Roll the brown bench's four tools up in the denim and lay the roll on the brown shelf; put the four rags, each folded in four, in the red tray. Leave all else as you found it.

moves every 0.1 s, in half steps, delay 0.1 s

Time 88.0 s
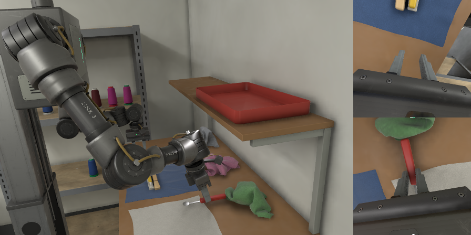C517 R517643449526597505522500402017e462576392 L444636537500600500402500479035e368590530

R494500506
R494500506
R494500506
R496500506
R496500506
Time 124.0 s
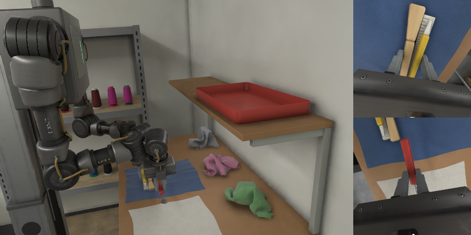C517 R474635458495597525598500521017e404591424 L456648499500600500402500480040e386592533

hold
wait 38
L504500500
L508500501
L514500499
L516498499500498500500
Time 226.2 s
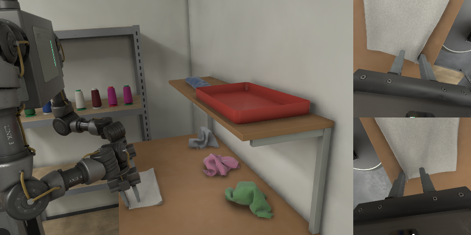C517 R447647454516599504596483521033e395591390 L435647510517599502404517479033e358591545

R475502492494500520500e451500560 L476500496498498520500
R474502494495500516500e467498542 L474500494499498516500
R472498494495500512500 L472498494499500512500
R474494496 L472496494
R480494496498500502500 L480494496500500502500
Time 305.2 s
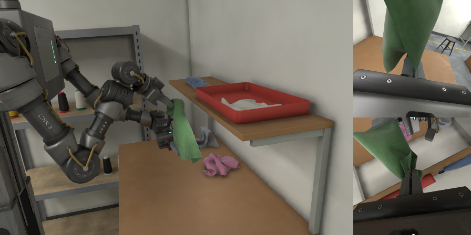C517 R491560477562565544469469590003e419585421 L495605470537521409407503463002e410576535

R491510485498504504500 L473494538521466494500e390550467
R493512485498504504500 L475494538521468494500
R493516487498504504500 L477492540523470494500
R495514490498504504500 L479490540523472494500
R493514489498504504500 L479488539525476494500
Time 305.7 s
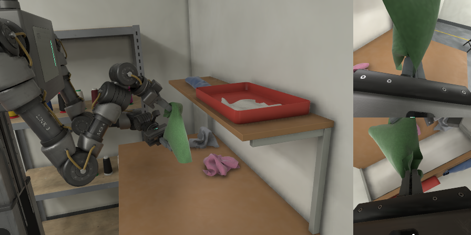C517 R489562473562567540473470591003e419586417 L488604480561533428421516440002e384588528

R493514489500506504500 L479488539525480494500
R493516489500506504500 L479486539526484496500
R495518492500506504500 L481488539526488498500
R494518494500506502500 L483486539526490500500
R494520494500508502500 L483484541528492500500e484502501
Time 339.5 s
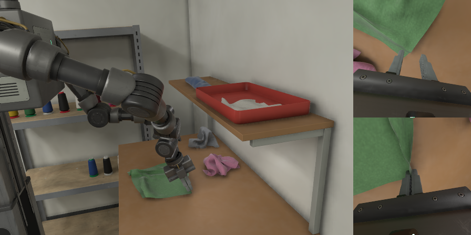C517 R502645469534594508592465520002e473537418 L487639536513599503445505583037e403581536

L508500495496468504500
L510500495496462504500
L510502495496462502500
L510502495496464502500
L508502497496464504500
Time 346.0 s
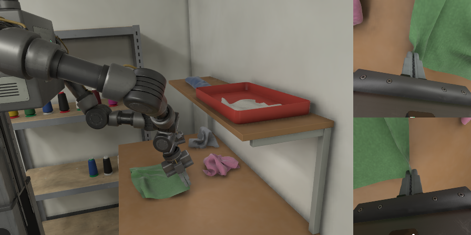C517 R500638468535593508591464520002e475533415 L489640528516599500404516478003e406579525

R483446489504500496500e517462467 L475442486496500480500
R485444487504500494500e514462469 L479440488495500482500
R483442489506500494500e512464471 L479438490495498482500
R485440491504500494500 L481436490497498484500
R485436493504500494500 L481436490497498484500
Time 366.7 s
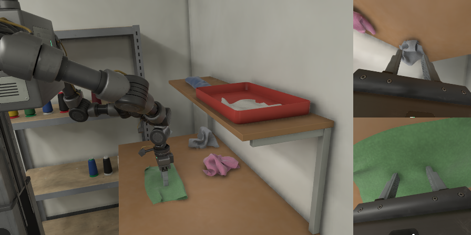C517 R476649493500600500479500598061e460541448 L481621568569571515461518590045e367582572

hold
R500506500500500500490
hold
hold
R500506498
hold
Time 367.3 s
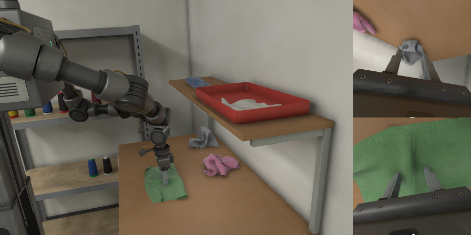C517 R476649493500600500479500598052e460541448 L481621568569571515461518590045e367582572

hold
R500506498500500500490
hold
R500506500500500500497
hold
R500506500500500500490
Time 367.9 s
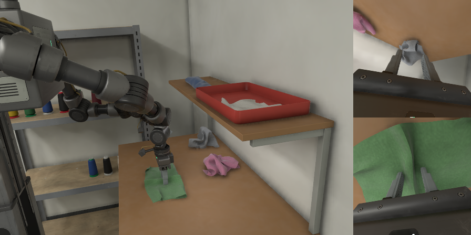C517 R476649493500600500479500598040e460541448 L481621568569571515461518590045e367582572

hold
hold
hold
R500508498500500500490
hold
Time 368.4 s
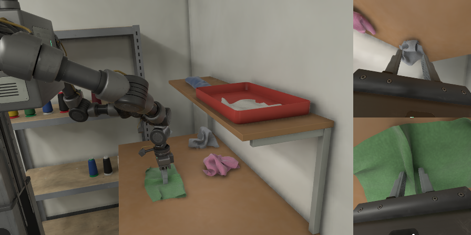C517 R476649493500600500479500598023e460541448 L481621568569571515461518590045e367582572

R498506498
hold
R500506498500500500490
hold
R500506496500500500497
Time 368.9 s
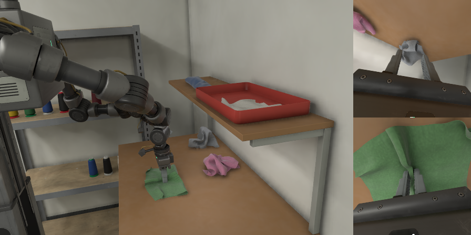C517 R476649494500600500479500598012e460541448 L481621568569571515461518590045e367582572

hold
R500508498500500500495
hold
R500506498
hold
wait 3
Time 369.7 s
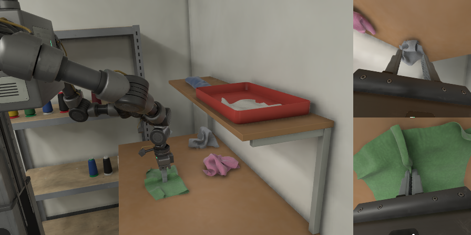C517 R476649493500600501479499598003e460541447 L481621568569571515461518590045e367582572

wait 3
R500484498
R498464496500500498500
R498442496500502496500
R496430496500504494500
R496426496500504494500
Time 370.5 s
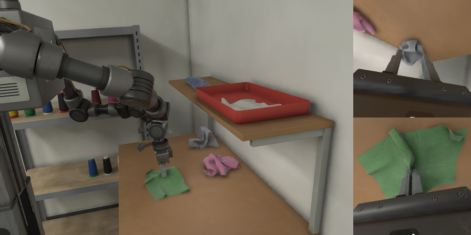C517 R475640493503600501480500598003e465536444 L482621568569571515461518590045e367582572

R498430494501506492500
R503438492503510490500
R505446490505516488500
R507450487505522484500
R507454483507526483500
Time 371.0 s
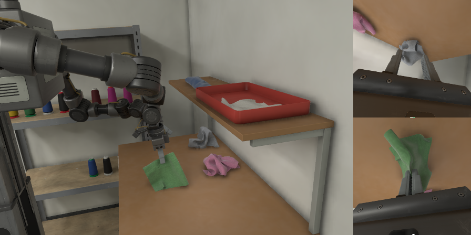C517 R476623491512599503489498599003e473526436 L481621568569571515461518590045e367582572

R508456481509530483500
R508456479511534485500
R508458479511534489500e514476477
R510458479511534491500e513466485
R508456481510532495500e513454493
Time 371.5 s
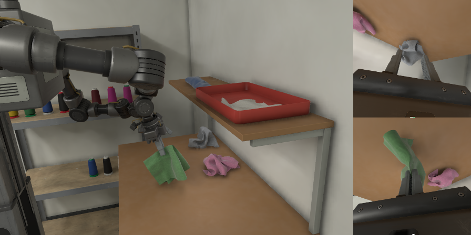C517 R478612485527596506517489598003e477521429 L481621568569571515461518590045e367582572

R506454480510532499500e513446493
R506454480508530501500e513440493
R506454480508530503500e511438493
R505454482508530503500e509442493
R507452483510530503500e505450486
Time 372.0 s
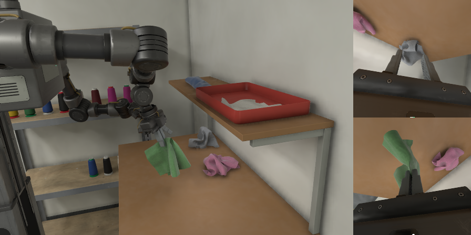C517 R480600480530595507543480588003e480507427 L481621568569571515461518590045e367582572

R509450483510530503500e505448482
R512452481510530503500e505446482
R512452481510532503500e504452480
R511452483510532503500e502456478
R513450483510532503500e500450480
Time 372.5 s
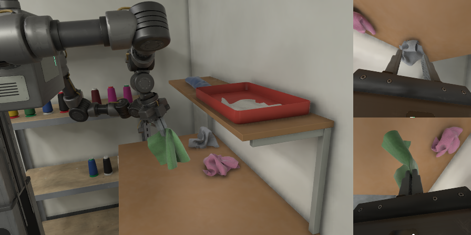C517 R482587476530595507566474571003e481493422 L481621568569571515461518590045e367582572

R513452485510530503500e497446484
R511462487508524503500e497456486
R509476489504518502500e499478486
R504486494
hold
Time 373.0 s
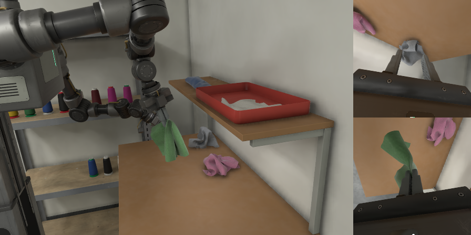C517 R485577472529595507580472553003e481483418 L481621568569571515461518590045e367582572

R500500500500500500500
hold
hold
hold
hold
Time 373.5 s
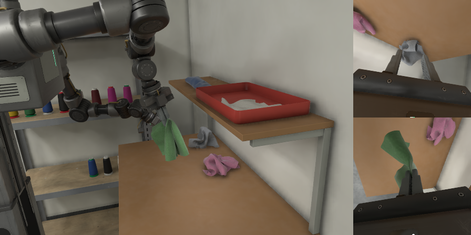C517 R485577472529595507580472553003e481482417 L481621568569571515461518590045e367583572

hold
R502480494504508496500
R507456488508518495500
R511430483511526491500e487428485
R516416479513532491500e479412484
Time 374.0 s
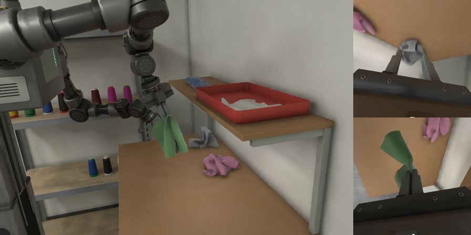C517 R486571471532594508583468545003e481480415 L482621568569571515461518590045e367583572

R517408481515530489500e478418476
R519408485513526489500e474420474
R523410490511520489500e465414485
R523410494509514489500e465422483
R522406500505506488500e467434479
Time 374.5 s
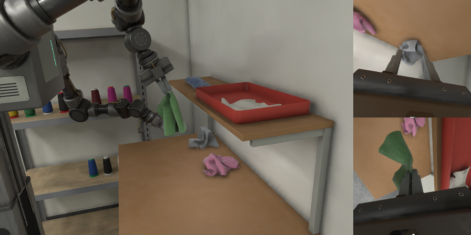C517 R491550467543590510587456522003e474457410 L481621568569571515461518590045e367582572

R522400504503502488500e467440479
R526396504503502486500e463442479
R530396506503500486500e469454480
R533406509503500488500e477468482
R539420509503500488500
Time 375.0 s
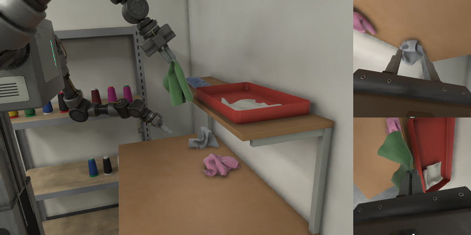C517 R498522468554584512582445518003e466442405 L481621568569571515461518590045e367582572

R547444510503500490500
R555464512501500492500
R571476519501500492500
R584482525503500492500
R596486527503500492500e514520527
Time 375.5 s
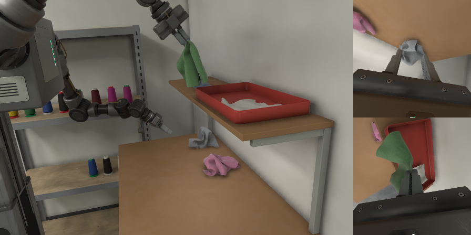C517 R513510472559579513578439517003e464440404 L481621568569571515461518590045e367582572

R602490528503500492500e513520535
R598494526
R592498523502500494500
R589512517500500494500
R585524513500500494500
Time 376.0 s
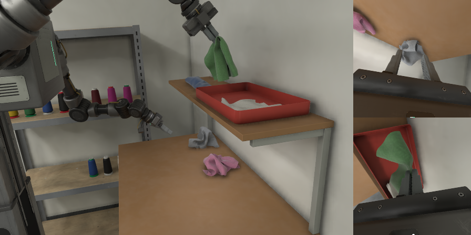C517 R538508478563577514575436516003e468446413 L481621568569571515461518590045e367582572

R586536509502500494500
R582544506502500494500
R566542503
R546532502500500496500
R522516502
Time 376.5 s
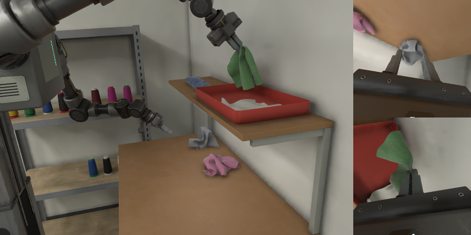C517 R558518480565575514573434516003e473459422 L482621568569571515461518590045e367582572

hold
hold
hold
hold
hold
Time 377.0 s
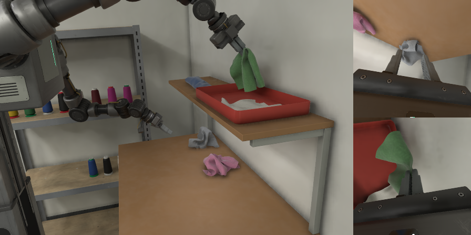C517 R559519480566574514572433516003e474461423 L481621568569571515461518590045e367582572

hold
hold
R506512500
R514526499
R516538499
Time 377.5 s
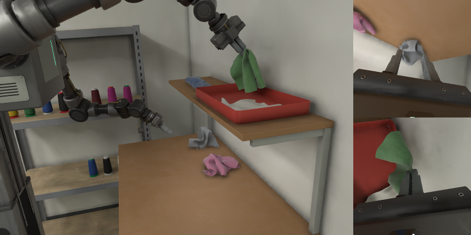C517 R560520480566574514572433516003e474462424 L481621568569571515461518590045e367582572

R508542499500498500500e508518501
R486534499498496500500
R464526497496496502500
R448520496494494502500
R442520496494494504500
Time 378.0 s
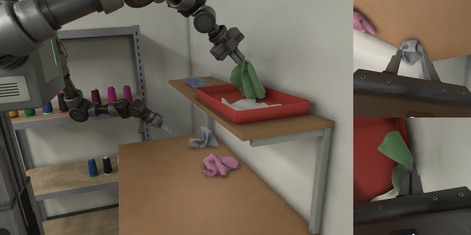C517 R559529480565575514572433518003e476465422 L482621568569571515461518590045e367582572

R444518498494494504500
R448518498494494506500
R450522498496496506500
R454524498495496508500e498492496
R458532499493494512500
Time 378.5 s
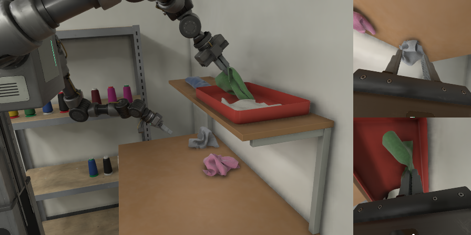C517 R544534479562577514573437525003e476463417 L481621568569571515461518590045e367582572

R464538501493494515500
R474538502495496516500
R486530501495498512500
R494516500
hold
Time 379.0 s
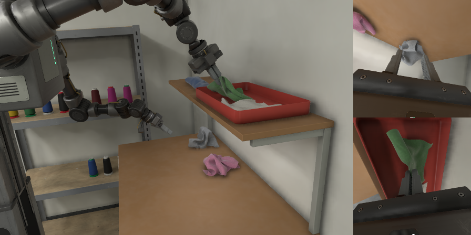C517 R536543479552585512579447531003e476464418 L481621568569571515461518590045e367582572

hold
hold
hold
R500500500
hold
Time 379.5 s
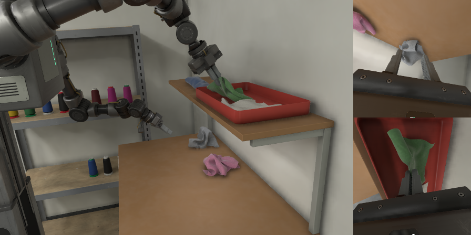C517 R536543479552585511579447531003e476465418 L481621568569571515461518590045e367582572

R498504500500500502500
R494508500500500504500
R492510499500500506500
R494512500500500506500
R494512500500500506500
